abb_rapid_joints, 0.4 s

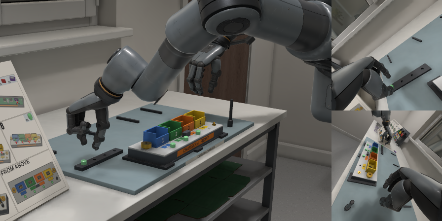R joints 78 90 -82 126 107 -40 -17, 513 -178 120, 0 1 -100, 47 88 1, 26, tips 17 26 123, 25 68 125, 6 68 124, -13 40 67. L joints 97 92 -123 121 43 -33 78, 580 312 75, 3 -1 -100, -100 -1 -3, 11, tips 17 -27 123, 25 -66 125, 6 -44 75, -13 -40 66. Torso joints 523. Base. Camera -139 1297 476, 45 -85 -26, -88 -48 4
T_ROB_R: MoveAbsJ [78.3,90.1,-81.5,125.6,107.1,-39.8,-16.8], vmax, fine, tool0;
T_ROB_R: g_MoveTo 25.7;
T_ROB_R: Set_thumb [16.8,25.7,123.3];
T_ROB_R: Set_index [25.4,67.8,124.6];
T_ROB_R: Set_middle [5.6,68.0,124.5];
T_ROB_R: Set_ring [-13.1,40.0,66.8];
T_ROB_L: MoveAbsJ [97.0,91.9,-122.8,120.6,43.3,-32.8,78.3], vmax, fine, tool0;
T_ROB_L: g_MoveTo 11.0;
T_ROB_L: Set_thumb [16.7,-27.4,123.3];
T_ROB_L: Set_index [25.2,-66.0,124.6];
T_ROB_L: Set_middle [5.6,-43.8,74.8];
T_ROB_L: Set_ring [-13.1,-40.4,66.3];
Set_torso [522.6];
Set_base [0.0,0.0,0.0];

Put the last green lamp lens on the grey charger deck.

T_ROB_R: g_MoveTo 26.1;
T_ROB_R: Set_thumb [16.9,25.5,123.3];
T_ROB_R: Set_index [25.3,68.0,124.6];
T_ROB_R: Set_middle [5.6,68.5,124.4];
T_ROB_R: Set_ring [-13.1,40.1,66.4];
T_ROB_L: MoveAbsJ [93.4,90.3,-122.3,117.1,40.1,-31.1,82.1], vmax, fine, tool0;
T_ROB_L: g_MoveTo 11.2;
T_ROB_L: Set_thumb [16.8,-27.4,123.7];
T_ROB_L: Set_index [24.9,-66.1,124.5];
T_ROB_L: Set_middle [5.6,-43.8,74.9];
T_ROB_L: Set_ring [-13.3,-40.2,65.8];
